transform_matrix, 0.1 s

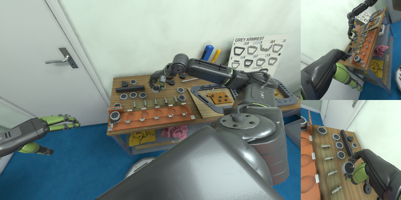R 445 -288 114, -1 -1 -100, 93 37 -1, 42, tips 17 20 124, 23 76 125, 7 77 125, -10 43 56, -22 42 51. L 335 170 196, 10 -29 -95, -33 89 -31, 96, tips 15 12 123, 21 -106 124, 4 -106 125, -13 -107 122, -28 -104 102. Base. Head -30 52. Camera 86 -38 553, 53 -31 -79, -50 -87 0
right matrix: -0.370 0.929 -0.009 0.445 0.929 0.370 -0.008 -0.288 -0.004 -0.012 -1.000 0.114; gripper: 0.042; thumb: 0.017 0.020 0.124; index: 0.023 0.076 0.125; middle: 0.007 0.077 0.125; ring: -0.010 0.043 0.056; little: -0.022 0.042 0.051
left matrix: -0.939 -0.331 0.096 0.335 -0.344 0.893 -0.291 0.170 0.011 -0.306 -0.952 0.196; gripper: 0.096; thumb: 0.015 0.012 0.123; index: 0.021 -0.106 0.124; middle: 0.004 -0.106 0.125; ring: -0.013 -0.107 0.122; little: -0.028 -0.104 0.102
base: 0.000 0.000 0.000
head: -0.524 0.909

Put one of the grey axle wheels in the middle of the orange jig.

right matrix: -0.617 0.787 -0.022 0.403 0.787 0.617 0.001 -0.269 0.015 -0.017 -1.000 0.104; gripper: 0.027; thumb: 0.018 0.053 0.113; index: 0.021 0.058 0.121; middle: 0.007 0.061 0.120; ring: -0.010 0.043 0.055; little: -0.021 0.041 0.052
left matrix: -0.939 -0.331 0.096 0.335 -0.344 0.893 -0.291 0.170 0.011 -0.307 -0.952 0.197
